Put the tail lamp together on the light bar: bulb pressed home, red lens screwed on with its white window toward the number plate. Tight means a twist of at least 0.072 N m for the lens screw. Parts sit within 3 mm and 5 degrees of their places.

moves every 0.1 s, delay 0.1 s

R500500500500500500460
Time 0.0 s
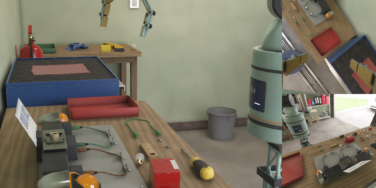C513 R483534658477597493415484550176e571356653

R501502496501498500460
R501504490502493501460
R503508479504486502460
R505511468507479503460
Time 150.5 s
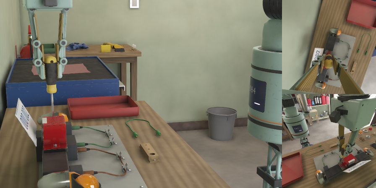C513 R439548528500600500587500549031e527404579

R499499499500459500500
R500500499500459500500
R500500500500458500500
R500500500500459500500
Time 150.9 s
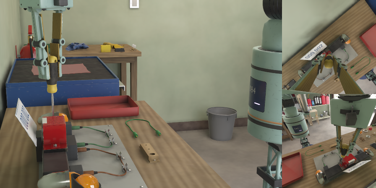C513 R439548528500600500543500590031e527404579

R500499500500459500500
R500500499500459500500
R500501499500464500500
R500506500500479500500
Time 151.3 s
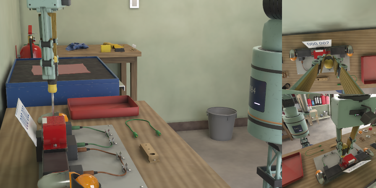C513 R439548527500600500486500599031e527404578

R500508500500498500500
R500506500499520500500
R500504500499535500500
R500505500500541500500
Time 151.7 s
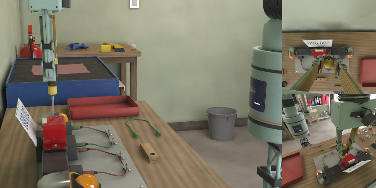C513 R439549528500600500506500600031e527404578

R500505500500542500500
R500505501499542501500
R500505501499542500500
R500505500499543500500
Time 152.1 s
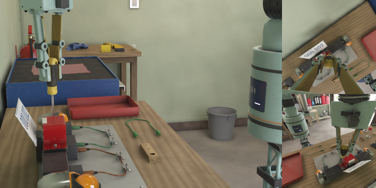C513 R439549528500600500562500578031e527404578

R500505500500543500500
R501505500500542501500
R500505500500542501500
R500505500499542500500
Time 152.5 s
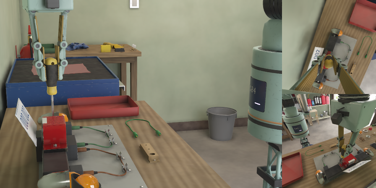C513 R439549528500600501596500528031e527405578

R500505501499542501500
R500505501499542501500
R500505500500542500500
R500505500500543500500
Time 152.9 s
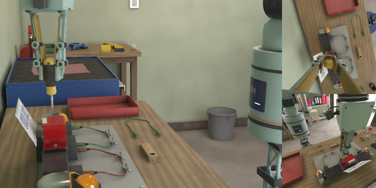C513 R439549528500600500595500468031e527404578

R501505500500543501500
R501505500500542501500
R500505500500542500500
R500505500500542500500
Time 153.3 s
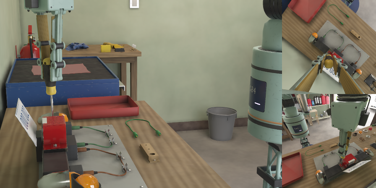C513 R439549528500600500559500419031e527404578

R500505500500543500500
R501505500500543500500
R500505500500542500500
R501505500500542500500
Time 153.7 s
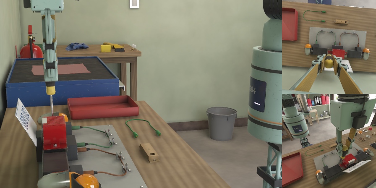C513 R439549528500600500502500400031e527404578

R501505500500542500500
R500505499500542499500
R500505499500542499500
R500505499500542500500
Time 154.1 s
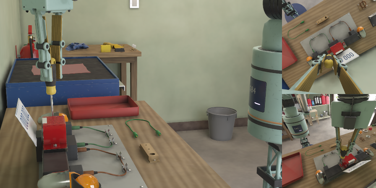C513 R439549528500600500444500417031e527404578

R501505500500543500500
R500505500499543500500
R499505500499542500500
R500505500499534500500
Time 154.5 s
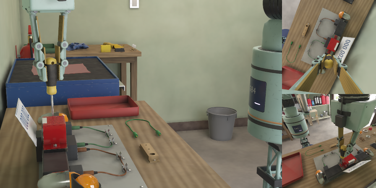C513 R439549527500600500407500464031e527404578

R500505500500519500500
hold
hold
R500500500
R500496500500497500500
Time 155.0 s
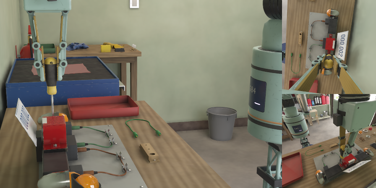C513 R439549527500600500402500480031e527404578

R500496500500484500500
R501497500500469500500
R501499500500461500500
R500500501500459500500
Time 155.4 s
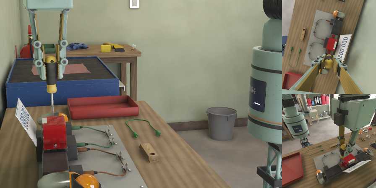C513 R439548527500600500413500451031e527404578

R500500501500459500500
R500500501500460500500
R500499500500460500500
R500499500500460500500
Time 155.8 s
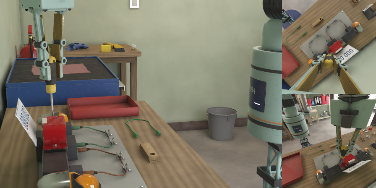C513 R439548528500600500456500410031e527403579

R500500501500459500500
R500500501501459500500
R500500501500460500500
R500500500500460500500
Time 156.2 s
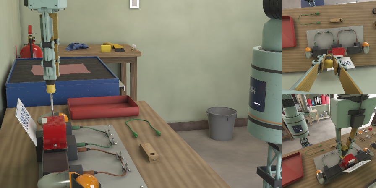C513 R439548528500600500515500401031e527403579

R499500500500459500500
R499499500500459500500
R500500500501460500500
R500500500500460500500
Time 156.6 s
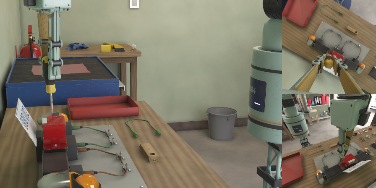C513 R439548528500600500569500427031e527404579

R500500500500459500500
R499500501500459500500
R499500500500460500500
R499500499500460500500
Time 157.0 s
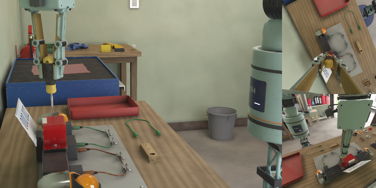C513 R439548528500600500598500479031e527404579

R500501500500464500500
R500505500500479500500
R500508500500498501500
R500506500500520500500
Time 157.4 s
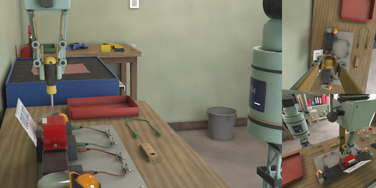C513 R439549528500600500598500519031e527404578

R500505500500535500500
R500505500500541500500
R501505500500541500500
R501505500500541501500
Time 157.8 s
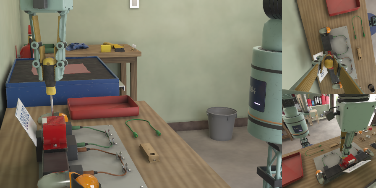C513 R439549528500600500596500471031e527404578

R501505500500542500500
R500505500500542500500
R500505500500541500500
R500505500500541500500
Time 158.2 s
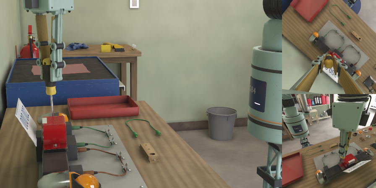C513 R439549528500600500563500422031e527404578

R501505500500542500500
R501505500500542500500
R501505500500542500500
R500505500500542500500
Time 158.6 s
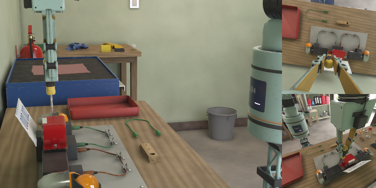C513 R439549528500600500508500400031e527404578

R500505500500542500500
R500505500500541500500
R500505500500542500500
R500505500500542500500
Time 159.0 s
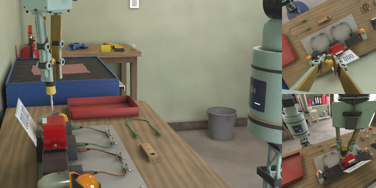C513 R439549528500600500450500413031e527404578

R500505500500542500500
R500505500500543500500
R500505500500543500500
R500505500500535500500
